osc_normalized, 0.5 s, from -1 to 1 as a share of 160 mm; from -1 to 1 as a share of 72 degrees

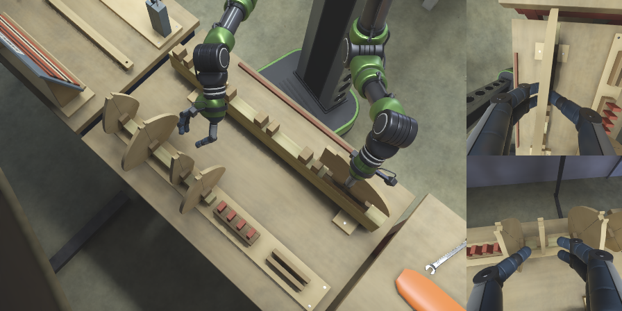R 627 192 246, 64 8 -76, 21 -98 6, 40, tips 0 -29 145, 12 28 147, -12 28 147. L 315 534 261, -10 -2 -99, 96 25 -10, 6, tips 0 12 144, 12 -11 146, -12 -11 146. Base. Camera 783 665 1424, -18 -29 -94, -84 54 -1

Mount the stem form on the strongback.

[0.000, 0.000, 0.000, 0.000, 0.000, 0.000, 0.37, 0.000, 0.000, 0.000, 0.000, 0.000, 0.000, 0.000, 0.000, 0.000, 0.002, 0.000, -0.113, 0.000, 0.000, 0.000, 1.00, 0.000, 0.000, 0.000, 0.000, 0.000, 0.000, 0.000, 0.000, 0.000, 0.000, 0.000, 0.000]
